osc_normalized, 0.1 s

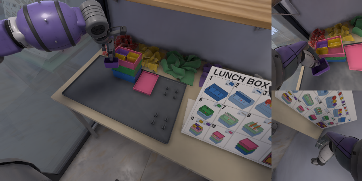R 261 -272 281, -79 -26 -55, 60 -48 -64, 46, tips 15 16 124, 21 78 125, 4 78 125, -12 79 122. L 514 319 181, -11 -6 -99, -87 -47 12, 0, tips 15 -42 124, 23 -55 125, 5 -55 125, -10 -42 56. Base. Head 24 54. Camera 135 30 567, 54 24 -81, 41 -91 0

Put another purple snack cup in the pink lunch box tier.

[0.000, 0.000, 0.000, 0.000, 0.000, 0.000, 0.04, 0.000, 0.000, 0.000, 0.000, 0.000, 0.000, 0.000, 0.000, 0.000, 0.000, 0.000, 0.000, 0.070, -0.054, 0.035, 0.003, 0.009, -0.120, 1.00, 0.000, 0.000, 0.000, 0.000, 0.000, 0.000, 0.000, 0.000, 0.000, 0.000, 0.000, 0.000, 0.000, 0.000, 0.000, 0.000, 0.000]
